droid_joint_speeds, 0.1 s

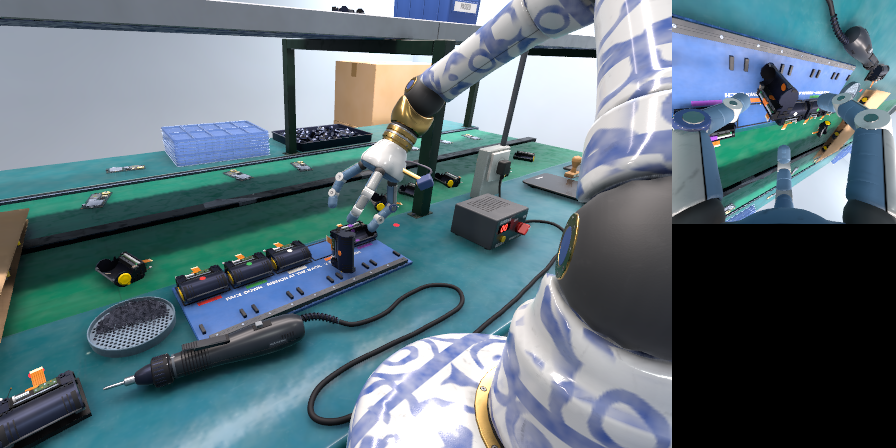R joints 65 48 46 95 0 59 -99, 497 -138 115, 9 55 -83, 28 78 55, 85, tips 0 -51 147, 44 25 146, -44 25 146. Torso joints 480. Base. Camera 41 283 399, 69 -57 -44, -63 -78 3

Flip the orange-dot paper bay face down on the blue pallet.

[-0.48, -0.81, -0.31, 0.55, -0.21, -0.63, 1.00, 0.40, 0.000, 0.000, 0.000, 0.000, 0.000, 0.000, 0.000, 0.000, 0.000, 0.000, 0.000, 0.000, 0.00]
